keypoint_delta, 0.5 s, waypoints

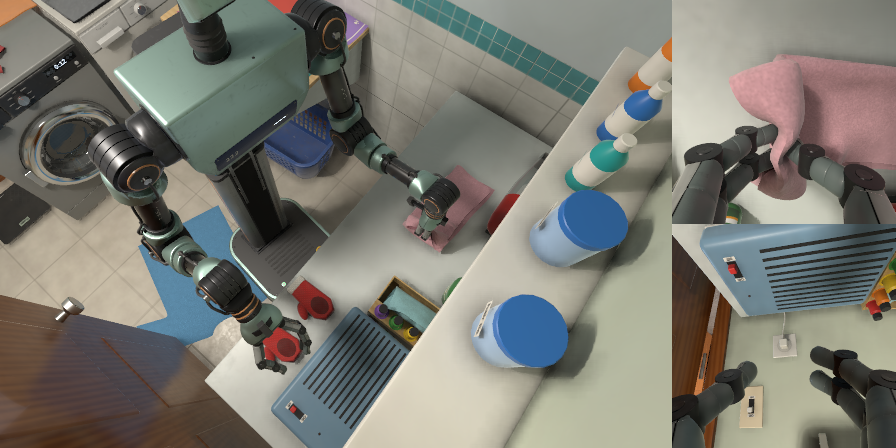R -96 889 39, 53 64 -55, 72 0 69, 45, tips 0 -32 145, 12 31 146, -12 30 146. L 278 1093 416, 8 100 2, 63 -7 77, 1, tips 0 8 143, 12 -11 145, -12 -9 145. Base. Camera 2033, 0 93 37, 100 0 0

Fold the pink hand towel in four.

R500500500497500497503500503t500500500i500500500m500501500 L514476521500500487506499494t500482490i500516492m500515493 B500500500
